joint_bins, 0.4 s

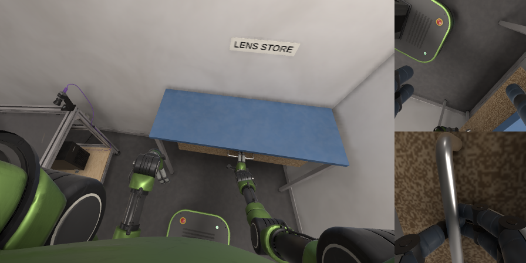R joints -6 1 50 -14 -15 19, 564 -188 740, 97 0 -24, 24 0 97, 0, tips 0 -3 143, 12 2 144, -12 2 144. L joints -2 -31 133 -11 -66 -149, 326 215 947, 0 -14 -99, 90 42 -6, 107, tips 0 63 146, 12 -61 147, -12 -62 147. Torso joints 740. Base. Camera 98 12 1730, 51 9 -86, 17 -99 0

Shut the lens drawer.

127 123 135 128 126 128 27 128 111 134 128 141 132 128 140 132 128 128 128 128 128 128 217 128 128 128 128 128 128 128 128 128 128 128 128 128
